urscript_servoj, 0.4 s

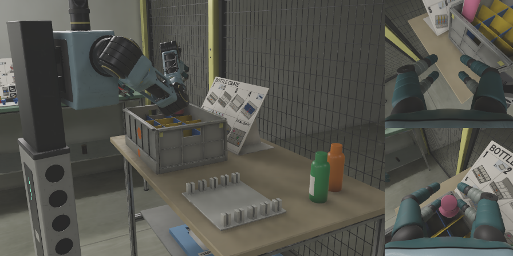R joints 49 -11 -48 85 22 -71 103, 546 199 288, 54 59 -60, 73 -68 0, 30, tips 19 -23 131, 19 23 131, -19 23 130, -19 -22 130. L joints 79 108 -97 107 -41 45 -164, 422 420 203, 54 -54 -64, -70 -71 0, 40, tips 19 28 131, 19 -28 131, -19 -28 131, -19 28 131. Torso joints 691. Base. Camera -385 -1209 525, 56 78 -27, 81 -59 -2
servoj([0.8634, -0.1988, -0.8326, 1.4756, 0.3865, -1.2389, 1.8012]) # right
rq_move(187) # right
set_thumb([0.019, -0.023, 0.131]) # right
set_index([0.019, 0.023, 0.131]) # right
set_middle([-0.019, 0.023, 0.130]) # right
set_ring([-0.019, -0.022, 0.130]) # right
servoj([1.3777, 1.8891, -1.6974, 1.8754, -0.7199, 0.7791, -2.8683]) # left
rq_move(164) # left
set_thumb([0.019, 0.028, 0.131]) # left
set_index([0.019, -0.028, 0.131]) # left
set_middle([-0.019, -0.028, 0.131]) # left
set_ring([-0.019, 0.028, 0.131]) # left
set_torso([0.691])
set_base([0.000, 0.000, 0.0000])

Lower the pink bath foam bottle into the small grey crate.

servoj([0.7431, -0.1606, -0.8832, 1.4317, 0.3338, -1.0860, 1.7802]) # right
rq_move(188) # right
set_middle([-0.019, 0.011, 0.126]) # right
set_ring([-0.019, -0.010, 0.126]) # right
rq_move(163) # left
set_thumb([0.019, 0.029, 0.130]) # left
set_middle([-0.019, -0.028, 0.130]) # left
set_base([0.000, 0.000, 0.0005])
